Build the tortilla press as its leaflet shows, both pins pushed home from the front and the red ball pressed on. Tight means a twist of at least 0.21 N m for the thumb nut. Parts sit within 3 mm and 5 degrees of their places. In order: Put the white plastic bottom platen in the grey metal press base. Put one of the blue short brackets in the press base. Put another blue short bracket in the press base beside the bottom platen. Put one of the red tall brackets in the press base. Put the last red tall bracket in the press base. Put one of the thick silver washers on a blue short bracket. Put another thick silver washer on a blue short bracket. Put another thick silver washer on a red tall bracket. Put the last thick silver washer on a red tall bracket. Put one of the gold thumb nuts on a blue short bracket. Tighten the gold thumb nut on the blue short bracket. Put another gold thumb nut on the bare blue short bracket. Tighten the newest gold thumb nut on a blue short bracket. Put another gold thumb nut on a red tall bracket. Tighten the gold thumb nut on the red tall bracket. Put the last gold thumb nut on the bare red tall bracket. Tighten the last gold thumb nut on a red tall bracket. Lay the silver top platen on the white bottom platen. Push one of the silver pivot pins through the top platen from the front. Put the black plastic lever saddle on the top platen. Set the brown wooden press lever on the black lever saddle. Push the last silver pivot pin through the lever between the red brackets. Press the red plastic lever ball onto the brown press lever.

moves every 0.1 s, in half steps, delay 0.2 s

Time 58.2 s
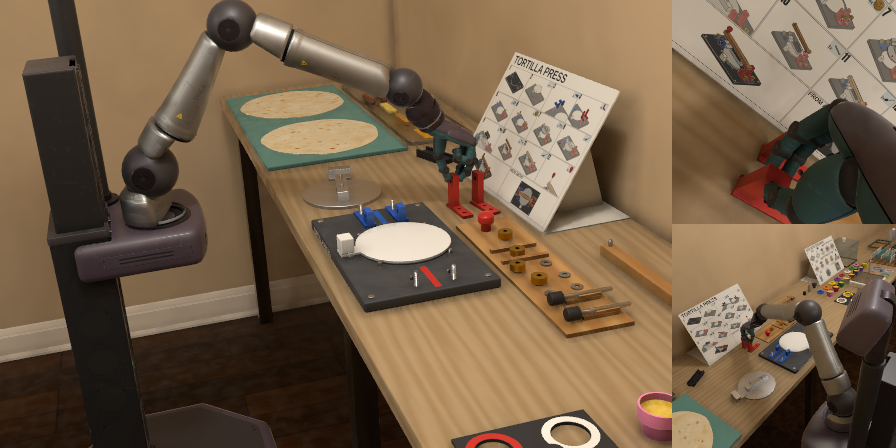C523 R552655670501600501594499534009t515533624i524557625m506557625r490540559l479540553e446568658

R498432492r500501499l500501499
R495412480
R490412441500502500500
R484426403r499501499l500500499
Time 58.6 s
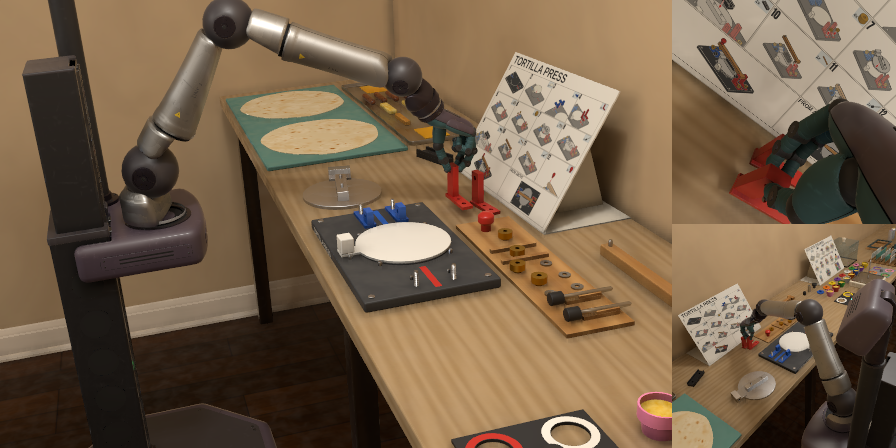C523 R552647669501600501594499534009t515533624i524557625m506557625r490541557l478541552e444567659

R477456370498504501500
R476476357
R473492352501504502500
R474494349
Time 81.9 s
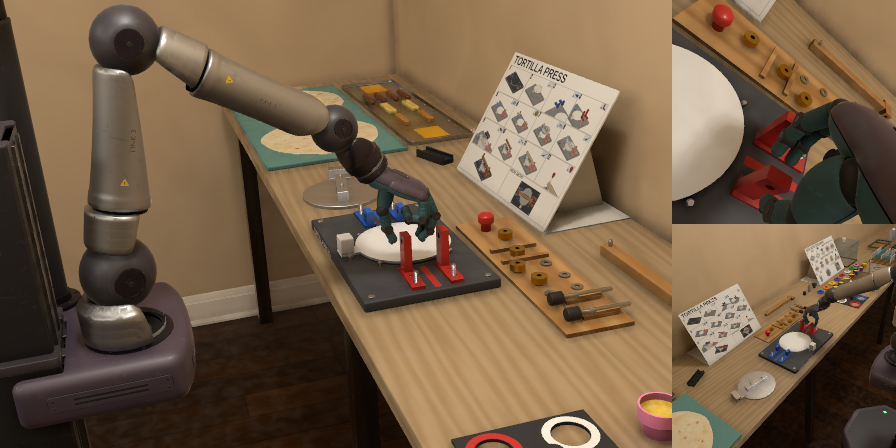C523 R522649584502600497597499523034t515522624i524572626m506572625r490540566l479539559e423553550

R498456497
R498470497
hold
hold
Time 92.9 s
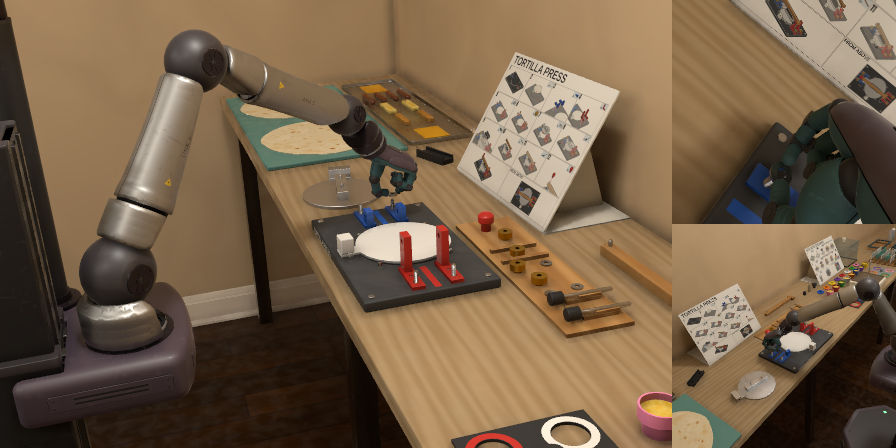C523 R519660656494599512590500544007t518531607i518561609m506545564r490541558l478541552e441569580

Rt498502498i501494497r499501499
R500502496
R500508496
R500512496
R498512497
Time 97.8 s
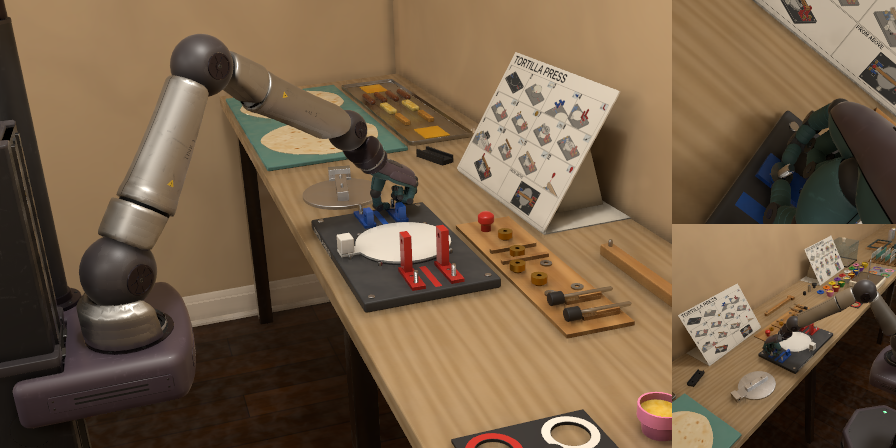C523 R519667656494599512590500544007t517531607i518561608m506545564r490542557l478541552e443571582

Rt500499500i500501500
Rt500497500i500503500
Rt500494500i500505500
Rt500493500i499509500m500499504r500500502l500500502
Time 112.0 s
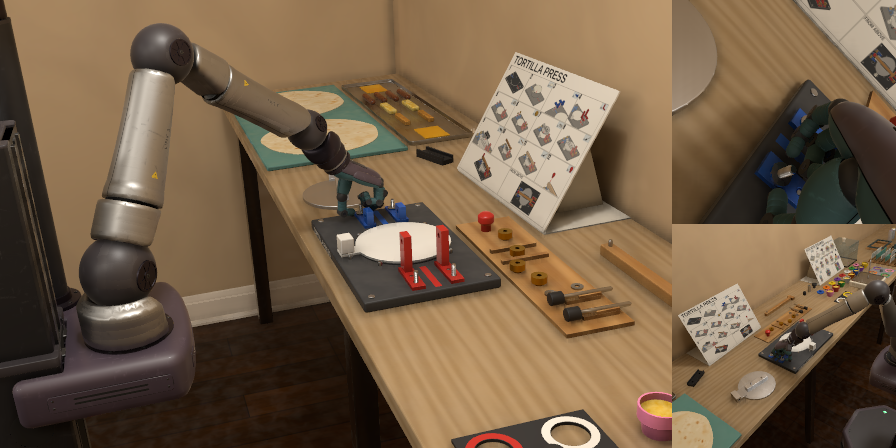C523 R503667651500600500590500544018t517524607i517570608m506543574r490541564l478540559e428566584

R508416486r500499501
R519398473
R542398444500498500500
R564414418
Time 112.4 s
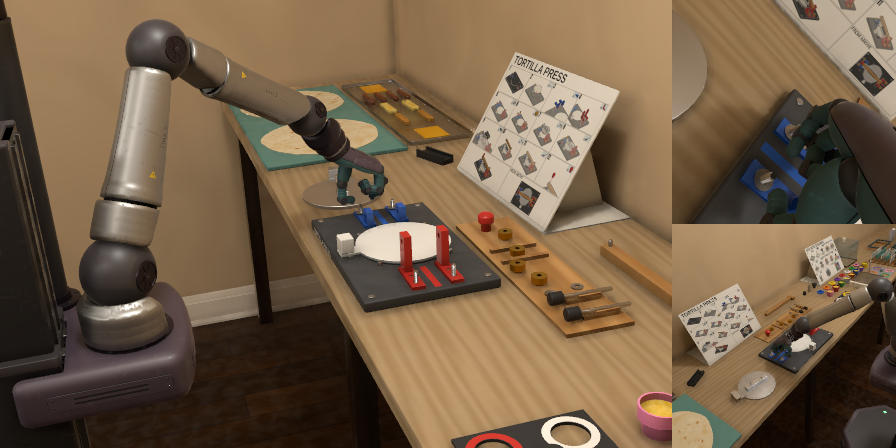C523 R504656650500600500590500544018t517524607i517570608m506543574r490540566l479539560e427562578

R583442395500496500500
R590466384
R596484378
R596494378500498500500
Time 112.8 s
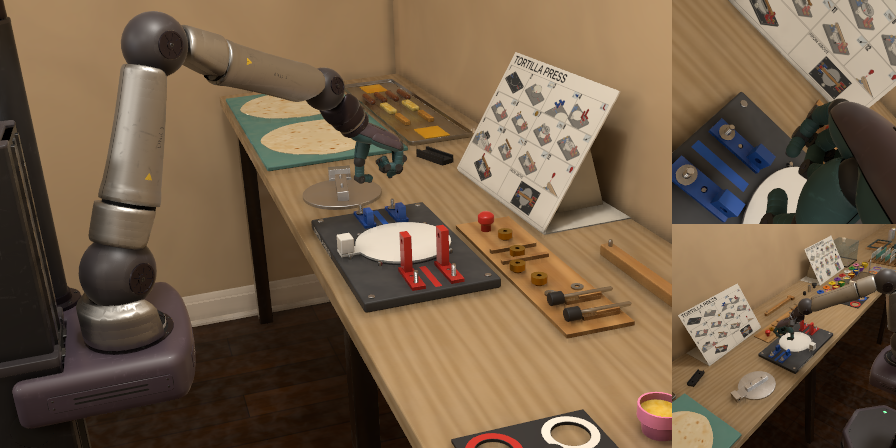C523 R515644637500600500589500545018t517524607i517570608m506543574r490540566l479539560e429559569

R596496378
R596498378500496500500
R596498378
R596498378499496498500
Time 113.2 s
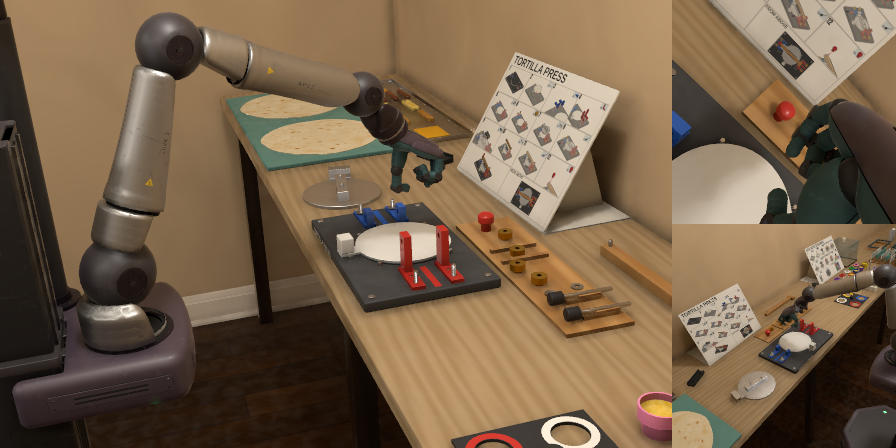C523 R532643616500600500589500546018t517524607i517570608m506543574r490540566l479539560e436559560

R596498378
R596498378501496497500
R595498377
R595498377500496500500
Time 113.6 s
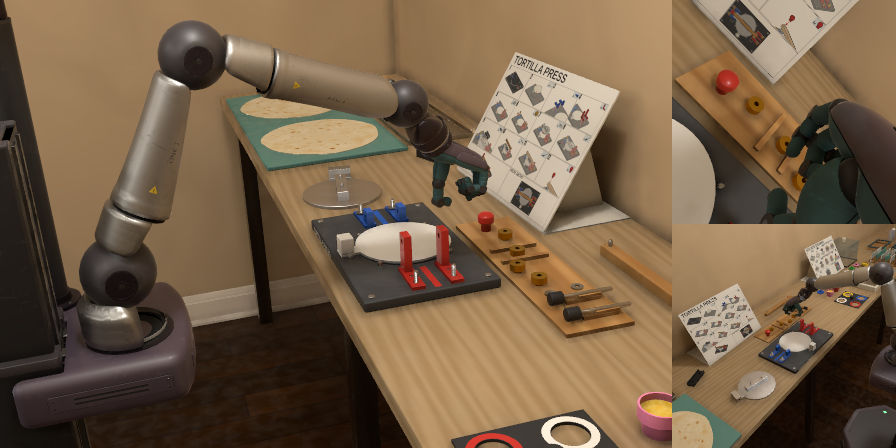C523 R549643595500600499588500548018t517524607i517570608m506543574r490540566l479539560e446561553

R596498378
R596500381500498500500
R588512388502498499500
R577524401502498499500
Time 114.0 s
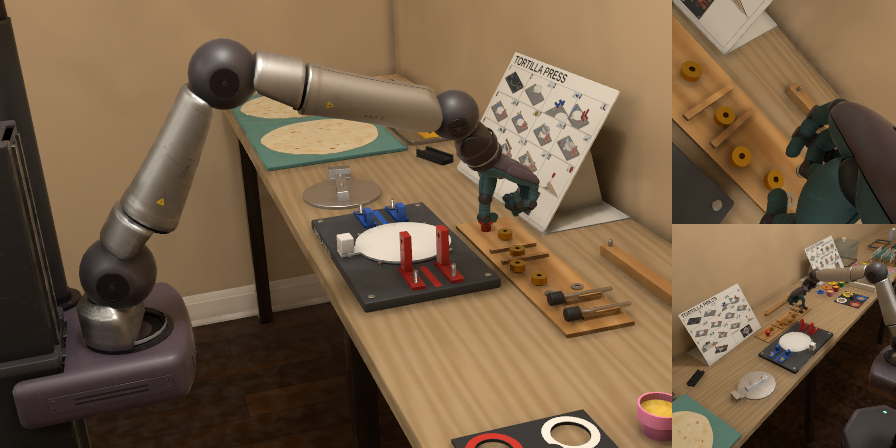C523 R565643575500600499587501550018t517524607i517570608m506543574r490540566l479539560e458566544

R553546428
R533560456
R514562480
R505550493
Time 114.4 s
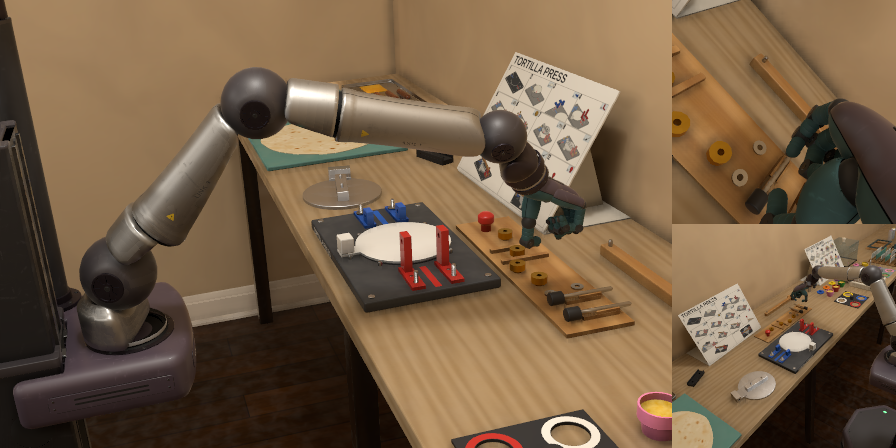C523 R578648559500600500586500551018t517524607i517570608m506543574r490540566l479539560e469576536

R499530498
hold
hold
hold
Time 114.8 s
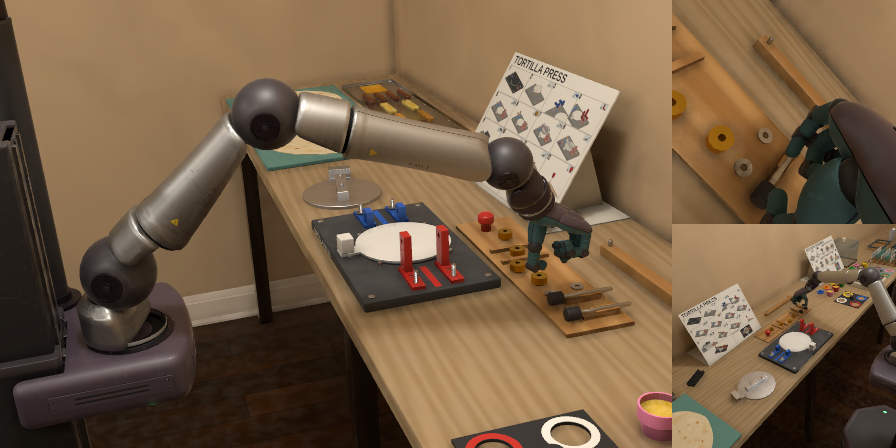C523 R579656557500600500586500551018t517524607i517570608m506543574r490540566l479539560e473579534

R498498501500498500500
hold
R500508507
R501526518
R501548527
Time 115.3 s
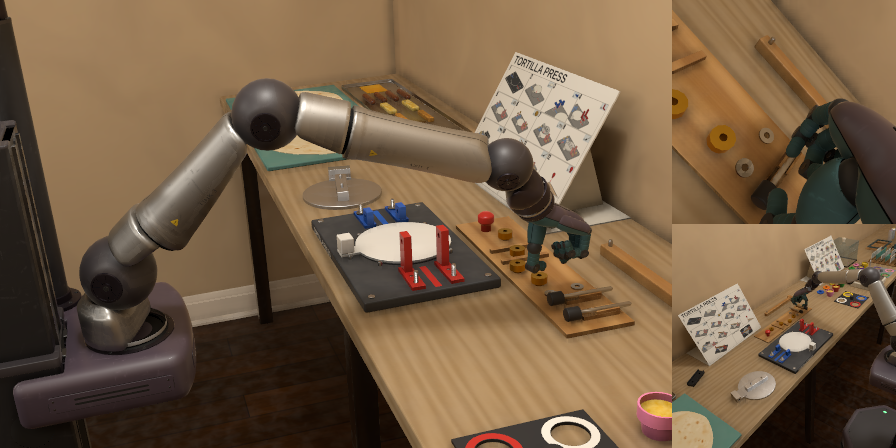C523 R579657557500600500586500551018t517524607i517570608m506543574r490540566l479539560e473579534

R501566527
R502566520
R499556510
R498538504
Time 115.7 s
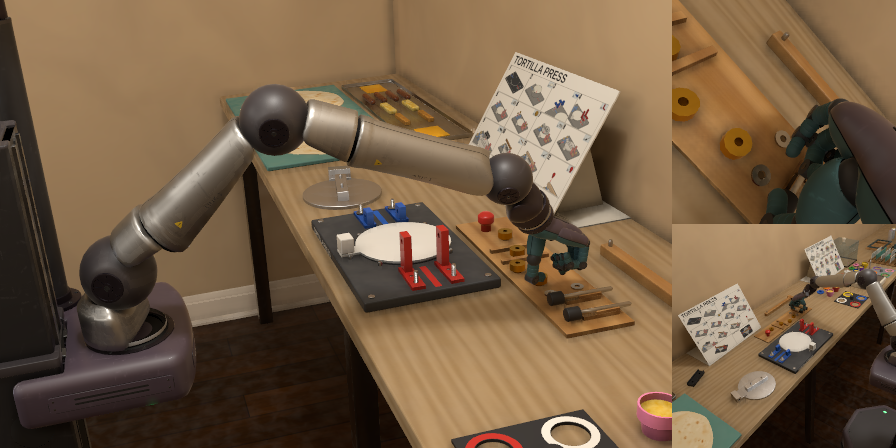C523 R580665561500600500586500551018t517524607i517570608m506543574r490540566l479539560e475582535

hold
hold
R499500498
hold
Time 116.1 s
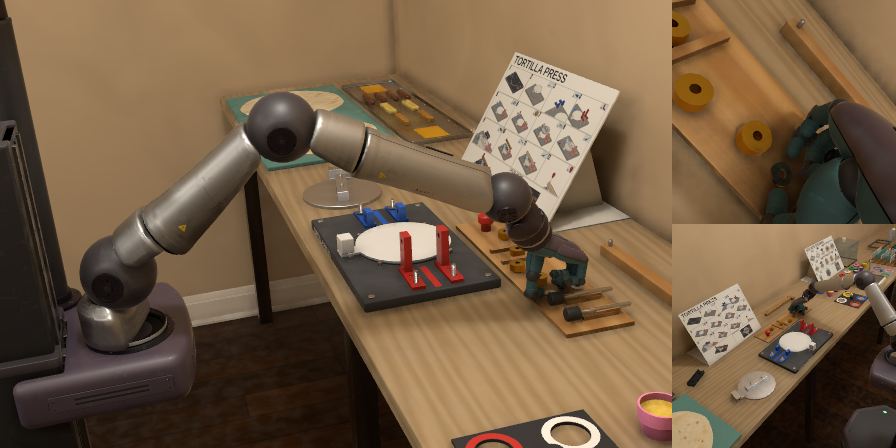C523 R580671562500600500586500551018t517524607i517570608m506543574r490540566l479539560e477585536

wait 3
R497500499
R497502499
Rt500505500i500495500
hold
Ri501495500
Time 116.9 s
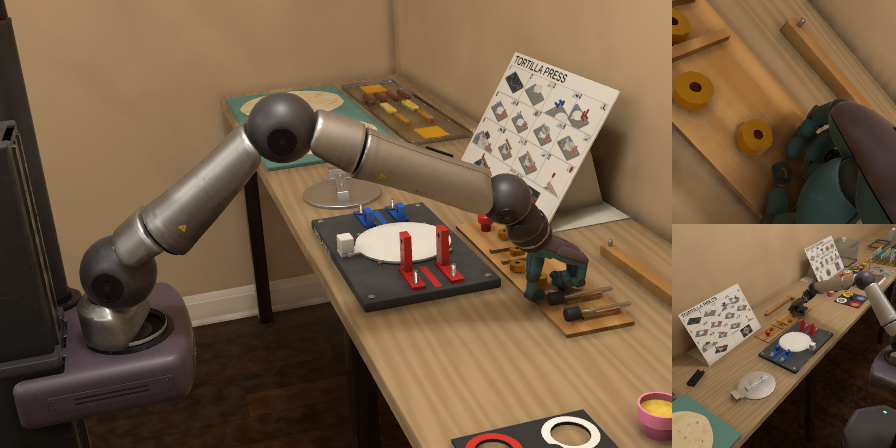C523 R580672562500600500586500551018t517524607i517570608m506543574r490540566l479539560e477585535

Rt500502500i501495500
Ri501495500
Rt500502500i500495500
Rt500503500i500495500
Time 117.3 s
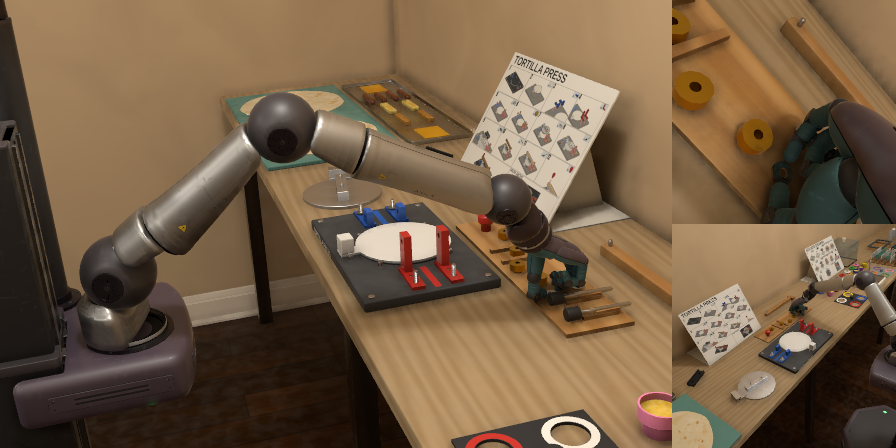C523 R580672562500600500586500551010t517529607i518564608m506543574r490540566l479539560e477585535

Rt500504500i500495500
Rt500500499i500498499
Rt501503497i501496497m500500498r500501498l500500498
R499502498m500500497r500500497l501500497
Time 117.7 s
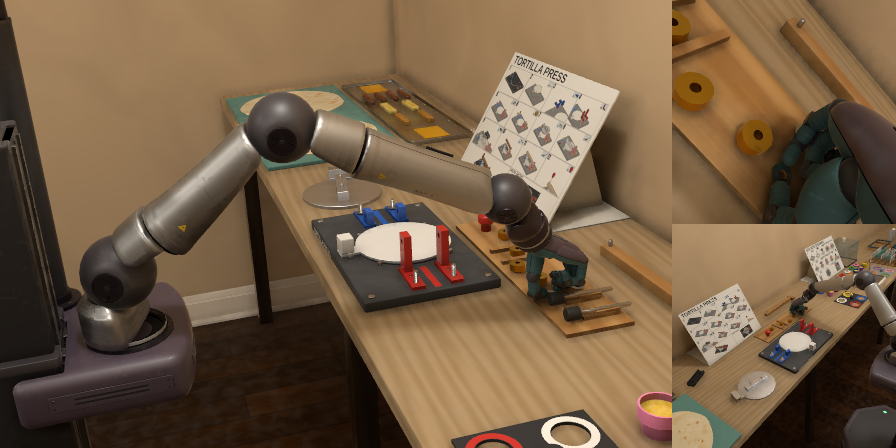C523 R580672562500600500586500551007t517530608i518561609m506543574r490540566l479539560e477585535

Rt500504498i501495498m500500497r500500497
Rm500500497r500500497l501500497
Rm500500497r500500497
Rm500500497r500500497l500500498
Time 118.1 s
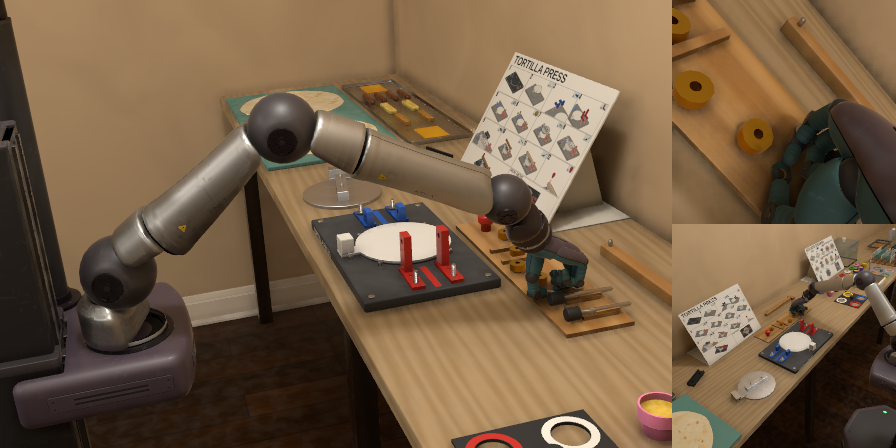C523 R580672562500600500586500551006t519531607i518561608m506543570r490540563l479539557e478585535

Rm500500497r500500497l500501498
R499490498
R498476501m500501498r500501498l500501498
R494452501
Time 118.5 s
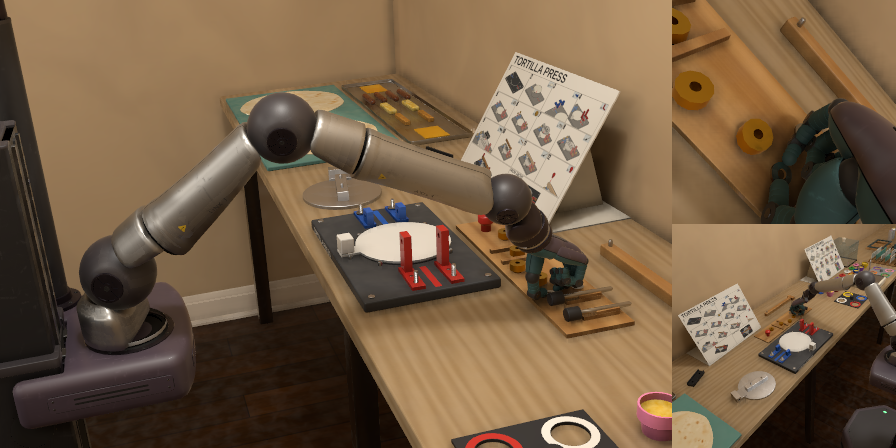C523 R580672562500600500586500551006t519531607i518561608m506543567r490540559l479540554e478585535

R487428505
R463418512500502500500m500500499r500502499l500501499
R431426524500504500500
R395446534500508500500
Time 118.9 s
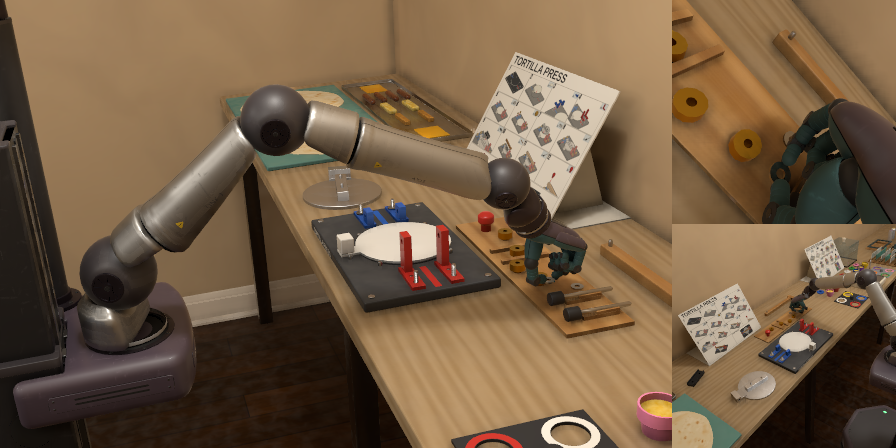C523 R579664563500600500586500551006t518531607i518561608m506544565r490541558l479540553e475582536

R374468542500508500500
R371484544500508500500
R376494541498508501500
R394500535
